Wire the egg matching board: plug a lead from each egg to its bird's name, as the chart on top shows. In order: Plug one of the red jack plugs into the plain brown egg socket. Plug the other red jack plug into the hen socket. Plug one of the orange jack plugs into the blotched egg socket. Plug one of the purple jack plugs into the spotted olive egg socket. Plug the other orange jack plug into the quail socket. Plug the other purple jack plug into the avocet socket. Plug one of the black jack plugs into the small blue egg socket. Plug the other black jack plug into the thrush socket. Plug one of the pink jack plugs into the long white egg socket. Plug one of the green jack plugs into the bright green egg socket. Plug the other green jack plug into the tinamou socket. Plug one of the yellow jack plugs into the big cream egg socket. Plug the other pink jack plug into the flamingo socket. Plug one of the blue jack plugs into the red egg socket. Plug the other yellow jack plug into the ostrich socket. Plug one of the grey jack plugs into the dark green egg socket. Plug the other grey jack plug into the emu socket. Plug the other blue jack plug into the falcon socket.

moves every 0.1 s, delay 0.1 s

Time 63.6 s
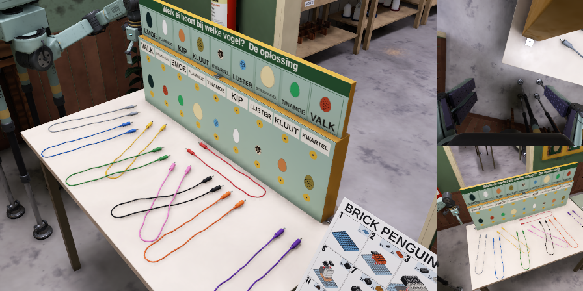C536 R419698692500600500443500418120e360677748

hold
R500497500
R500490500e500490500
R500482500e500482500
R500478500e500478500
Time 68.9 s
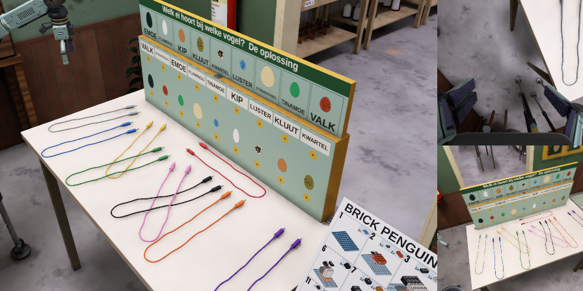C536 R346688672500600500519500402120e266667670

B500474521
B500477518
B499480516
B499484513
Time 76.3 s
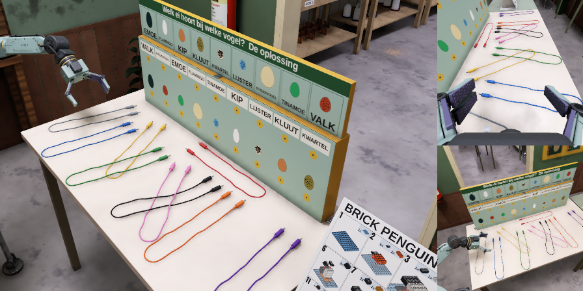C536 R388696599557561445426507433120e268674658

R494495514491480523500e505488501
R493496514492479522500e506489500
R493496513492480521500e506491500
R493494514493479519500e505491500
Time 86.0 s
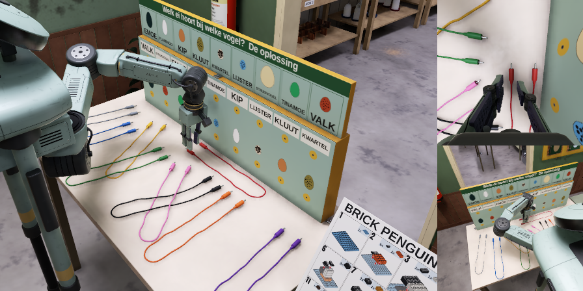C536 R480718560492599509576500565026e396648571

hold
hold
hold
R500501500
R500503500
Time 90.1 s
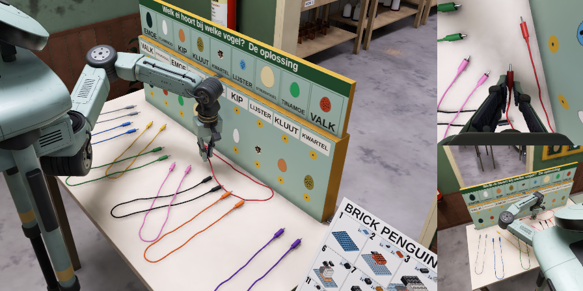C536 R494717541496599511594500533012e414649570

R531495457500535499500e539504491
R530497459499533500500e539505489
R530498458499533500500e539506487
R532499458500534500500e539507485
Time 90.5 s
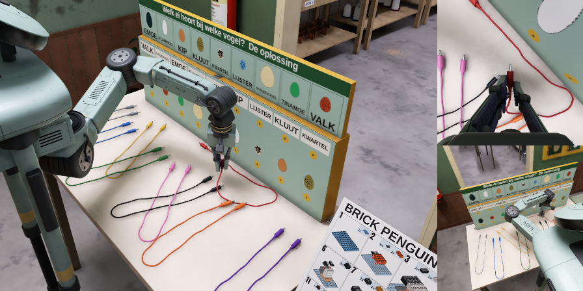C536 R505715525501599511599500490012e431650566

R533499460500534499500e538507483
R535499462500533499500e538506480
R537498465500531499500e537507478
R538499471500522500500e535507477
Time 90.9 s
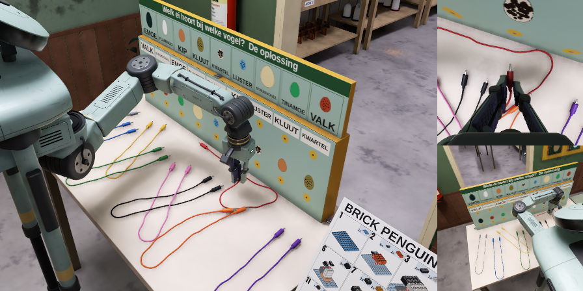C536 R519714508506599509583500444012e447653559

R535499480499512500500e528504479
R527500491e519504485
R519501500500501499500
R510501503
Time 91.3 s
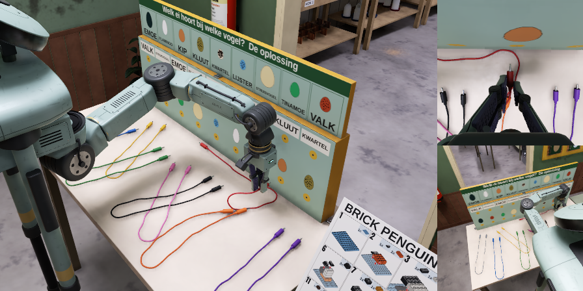C536 R535714497507599507564500423012e460655549

hold
hold
hold
hold
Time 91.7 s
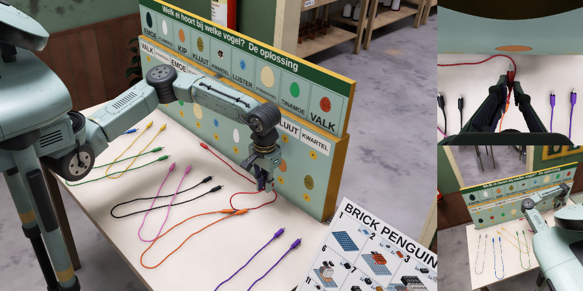C536 R538714498508599507564500423012e461656549

hold
R501499499500500499500
R503499499
R508500503
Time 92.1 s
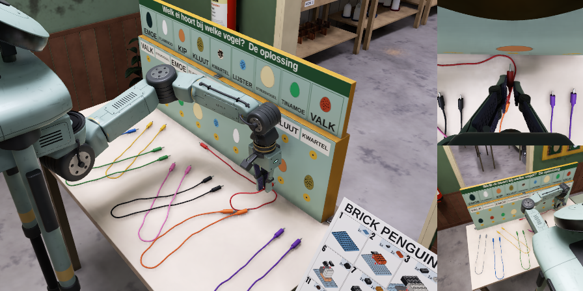C536 R538714498509599507564500423012e461656549

R512500508
R511500509
R507500507501500499500
R504500504502500497500
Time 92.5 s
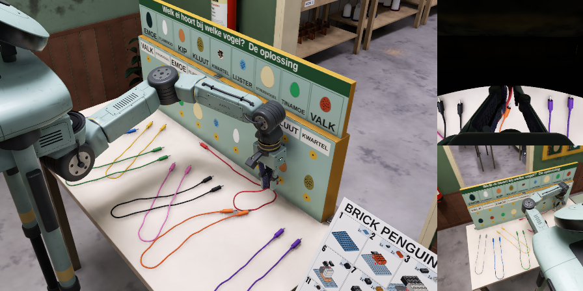C536 R541714500509599507564500423012e462657548

R504500502504500495500
R505500504
R506499505502500497500
R507499506502500498500
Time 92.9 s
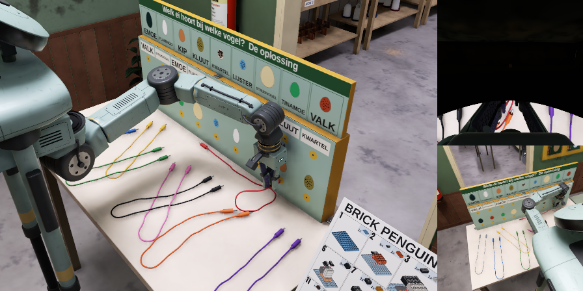C536 R543714501513599511564500423012e462656548

R508499506502499497500
R508499506e500496499
R507499505
hold
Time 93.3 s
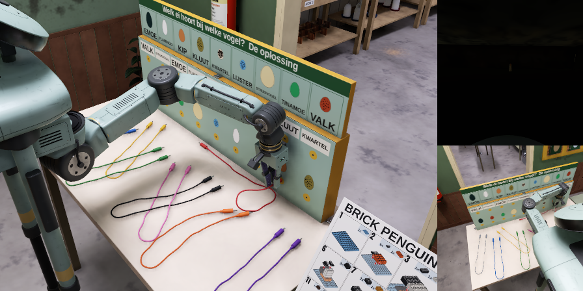C536 R544714502513598511565500424012e462656547

hold
hold
R503499502501500498500
R499499500500500499500
hold
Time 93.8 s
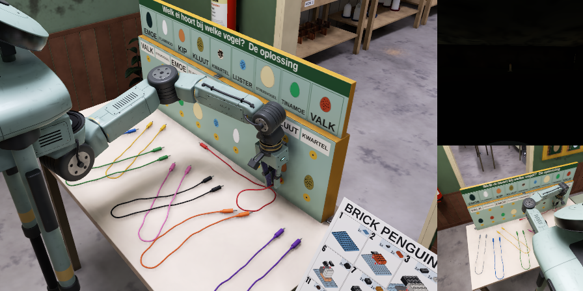C536 R544714502513598511565500424012e463656547

R499500500500500500514
hold
hold
hold
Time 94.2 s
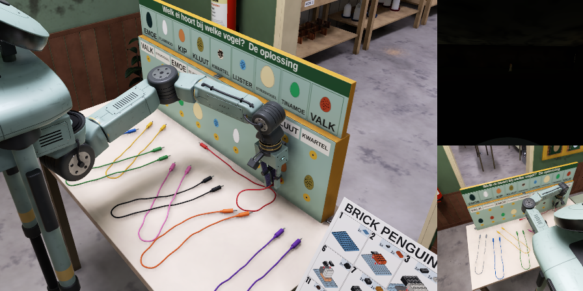C536 R544714502513598511565500424019e462656548

hold
hold
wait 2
R497493501
R493486504500499500500
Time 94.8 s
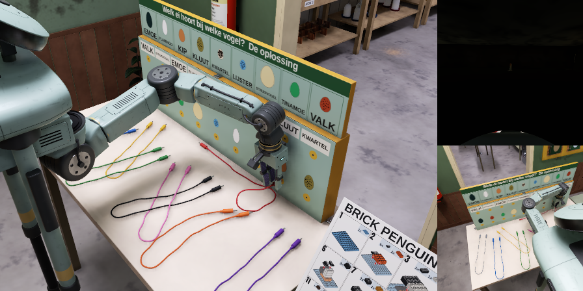C536 R544714502514598511565500424026e462656548

R484482511500496500500
R474486520499492500500e474488518
R465492527497483500500e465490524
R461498532495474499500e460495527
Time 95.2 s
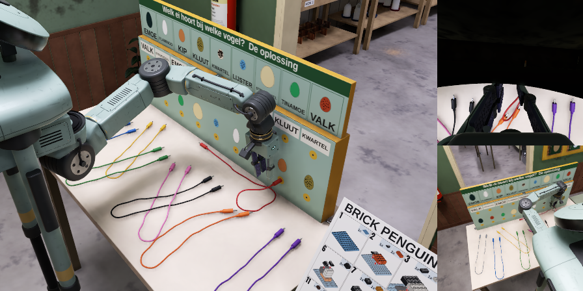C536 R536708508513598512571499430026e456652552

R460503534495469499500e457499527
R459506536495466498500e454500525
R462508537495466498500e453501522
R464508541495466497500e451503520
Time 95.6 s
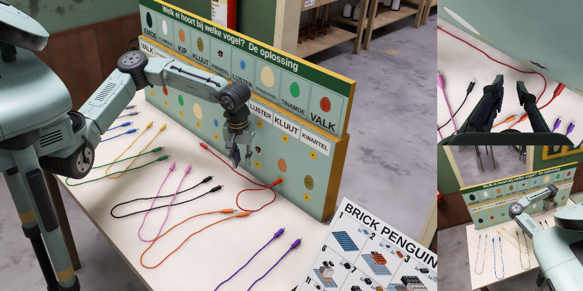C536 R519709522512599510594492468026e438651563

R468507543496467496500e452502516
R471506544496466496500e453501512
R473505545497466496500e455501509
R474505546498467495500e457502506
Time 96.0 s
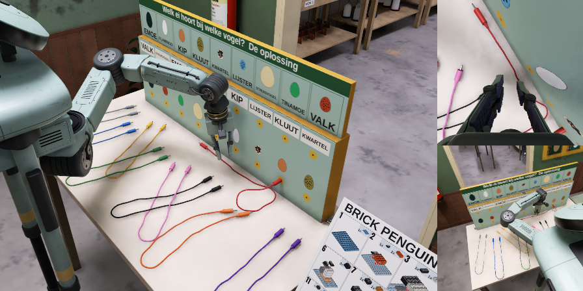C536 R506712540513599509598486517026e417652570

R474506548499467495500e459502504
R476508546499471496500e464503502
R479511541500479497500e470505501
R483513534500489498500e477508501
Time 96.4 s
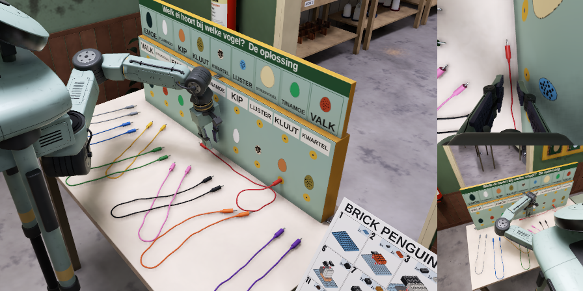C536 R495715560515598514579480558026e400653572

R489514523500496499500
R494514513
R498509505
hold
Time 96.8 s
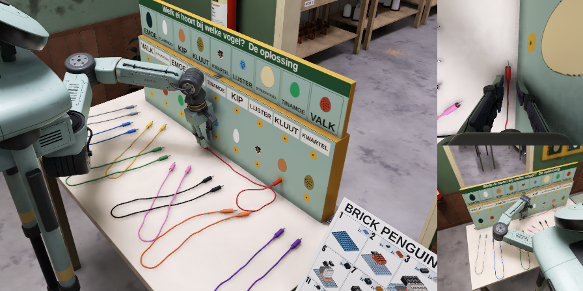C536 R491720568515598514575479563025e393657573

hold
R500506500
R499512501
R500514501
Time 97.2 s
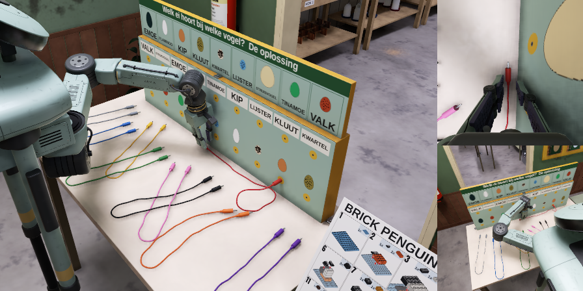C536 R491722569515598515575479562025e392657573

R500511501
R500508500
R500505500500500500474
R500503500
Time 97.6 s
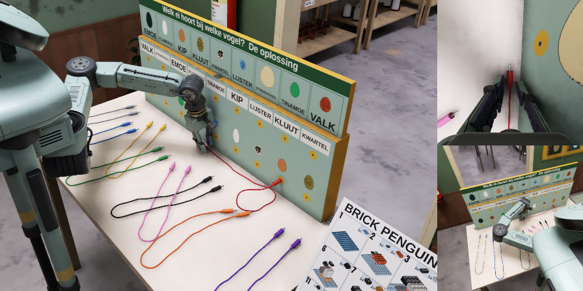C536 R491726569515598515575479562025e392660574

hold
hold
hold
hold
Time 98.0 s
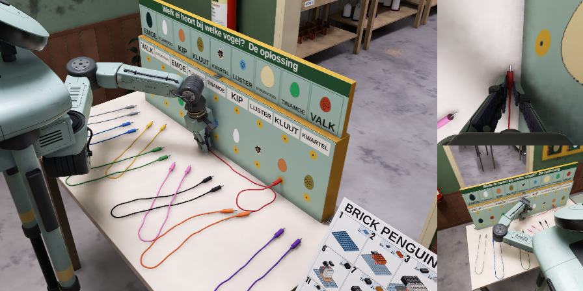C536 R491727569515598515575479562012e392660574

R500493498e501491498
R500485496e501487497
R501476490500505501500e501489498
R501471483499511502500e502490498
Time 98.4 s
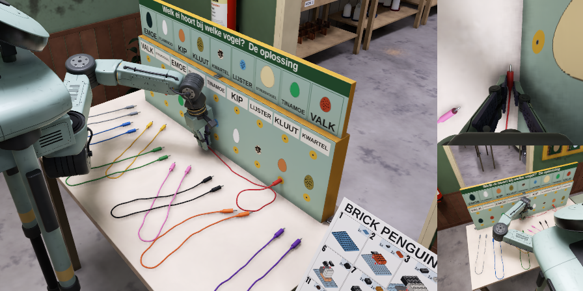C536 R491723568515598514576479562011e392657573

R502470480499520503500e503490498
R502471479498528503500e504492498
R503473479498531504500
R503474478498532504500
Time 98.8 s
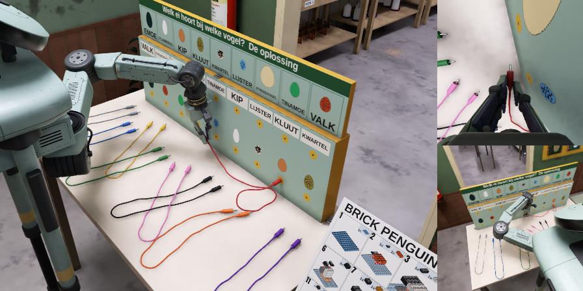C536 R491710559515599508592483535011e394654572

R503475479499531504500
R504474479500532504500
R506474480500532505500e520491498
R507473480501532505500
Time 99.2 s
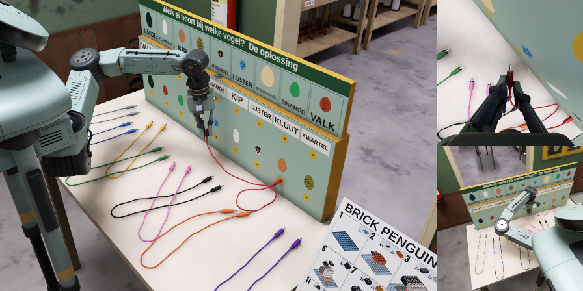C536 R493699550511599501599489490011e399652572

R508471481501532504500
R509471482502532504500
R511471484502532504500
R513471486502530503500e528487491
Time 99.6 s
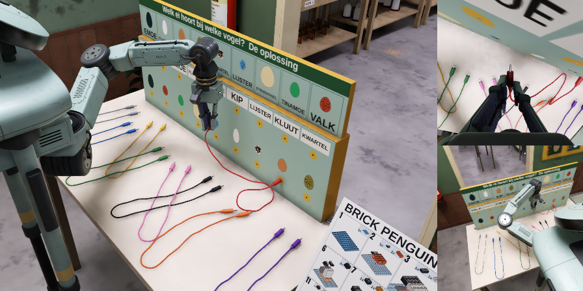C536 R496689544505600499587495452011e409649571

R518471488502523502500
R521473491502515501500
R520483497501507501500
R516493502
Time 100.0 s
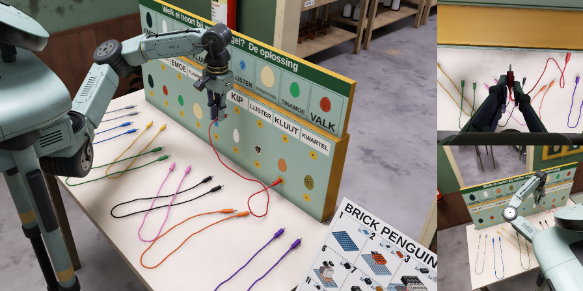C536 R504676538501600501565500424011e421643566

R509498503
hold
hold
hold
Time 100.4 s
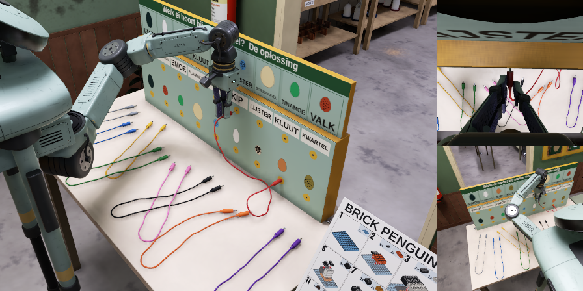C536 R507675539501600501565500424011e425643565

R502501502
R505500505500501499500
R506500506
R506500505
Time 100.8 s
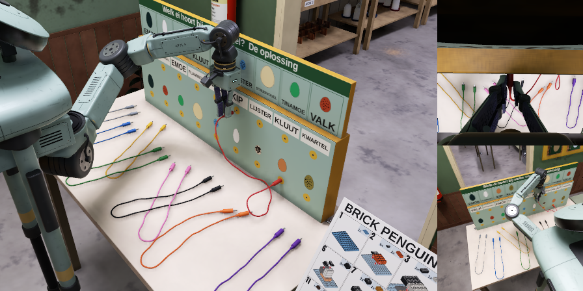C536 R509675540502600501564500423011e426643565

R505500503
R504500503
hold
hold
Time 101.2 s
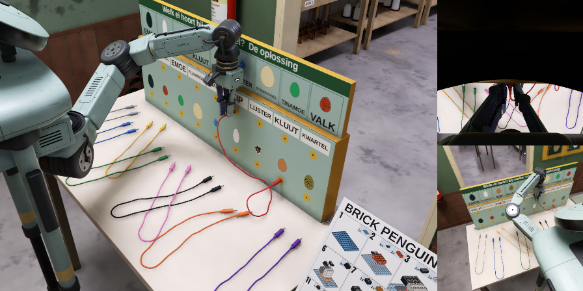C536 R510675541501600501564500423011e427643565

hold
R500500500500500500500
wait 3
R501500500500500500514
hold
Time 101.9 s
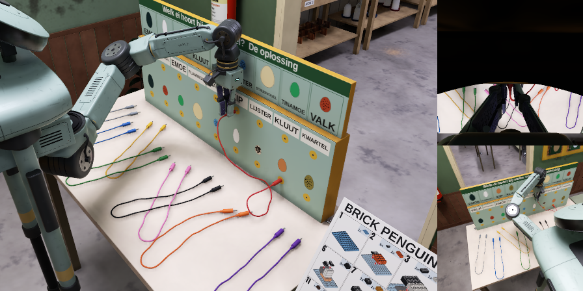C536 R510675541501600501564500423011e427643565

hold
hold
hold
hold
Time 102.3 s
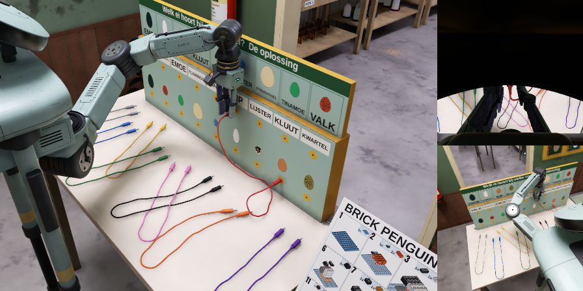C536 R510675541501600501564500423026e428643564

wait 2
R500503501502500498500
R500506501503500497500
hold
R500502499501501499500
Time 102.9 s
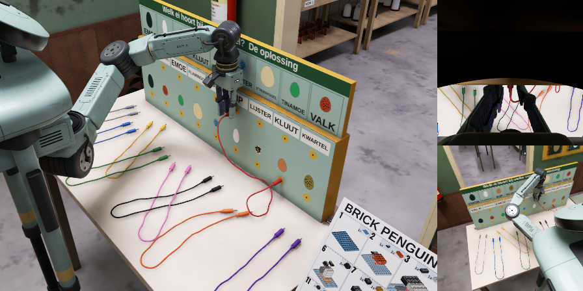C536 R510676541504600503564500423026e426644565

hold
R500500500500500500474
hold
hold
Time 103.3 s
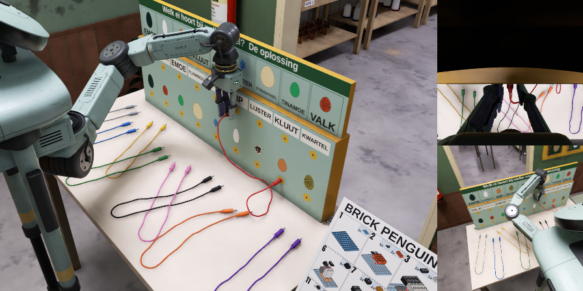C536 R510676541504600504564500423025e426644565

hold
hold
hold
hold
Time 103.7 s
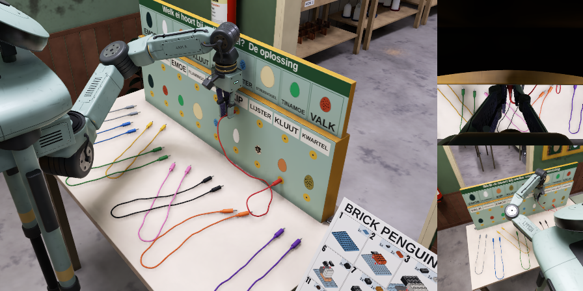C536 R510676541504600504564500423012e426644565

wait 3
R501500501
R502500503500500499500
R504500504
R505500505501500498500
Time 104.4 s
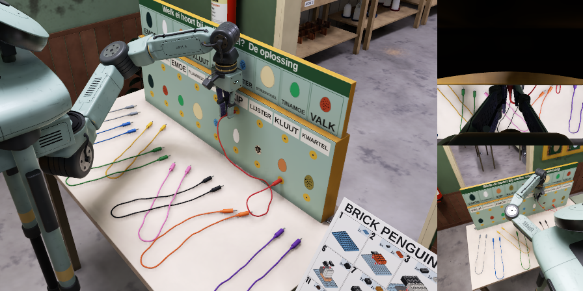C536 R510676541504600503564500423011e426644565

R506500504
R506500505
R507500506502500498500
R508500506
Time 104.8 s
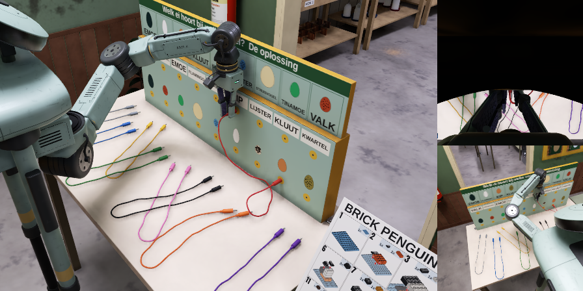C536 R511676542504600503563500423011e427644565

R509500507502499497500
R509500507
R508500506
hold
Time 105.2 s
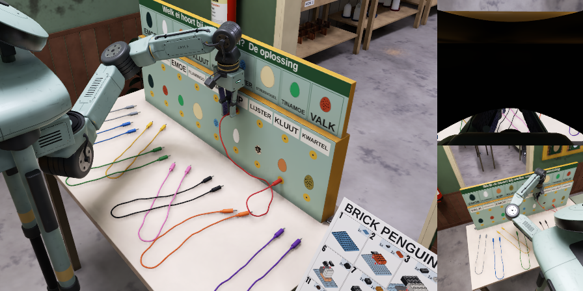C536 R512676543505600504564500423011e427644565

hold
R503501503501500498500
R500500500500500500500
R499500500
R499500500500500500515
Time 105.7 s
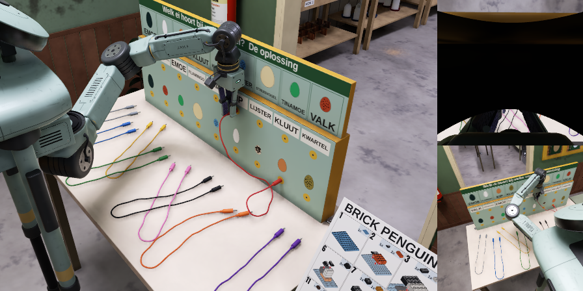C536 R512676543505600504564500423011e427644565

hold
hold
hold
hold
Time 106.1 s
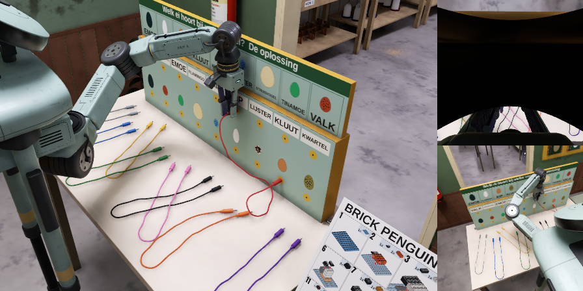C536 R512676543505600504564500423022e427644565

hold
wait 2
R500493498
R500486493500501500500e501490495
R499488481500503500500
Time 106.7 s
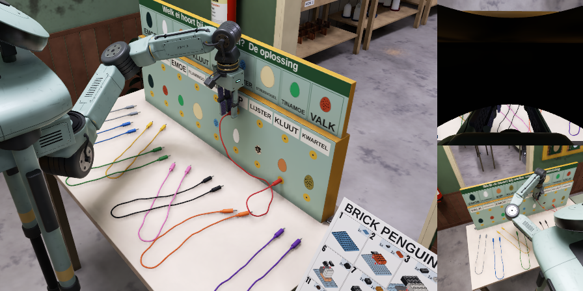C536 R512675543505600504564500423026e427644565

R498496469500505500500
R498511460501509499500
R497525457501513499500
R496534459500514499500e508513503
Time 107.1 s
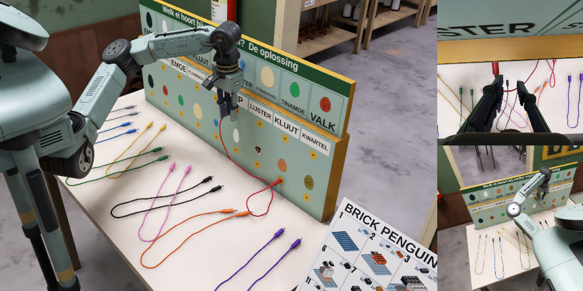C536 R511674531506600505558500418026e429642563

R496537463500514499500e508514503
R496539463500515499500e511517502
R495539463500515499500e513519501
R495539463499514499500e514518500
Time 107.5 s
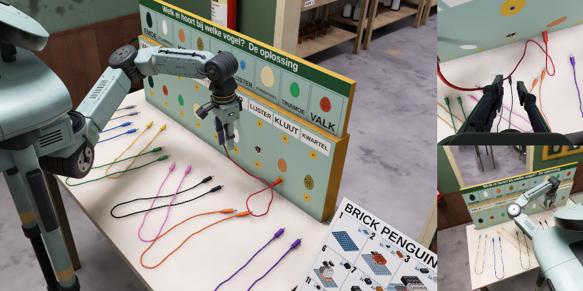C536 R509689515508600504539501408026e433648564

R494538463499514499500
R494539462500514499500
R495538463500514499500
R495535468500511499500
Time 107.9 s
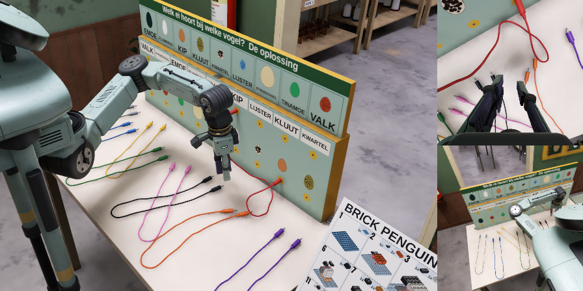C536 R507706499510599502520500402026e440655563

R496533474499507499500e514513495
R498525484499503500500
R499518492
R499509497
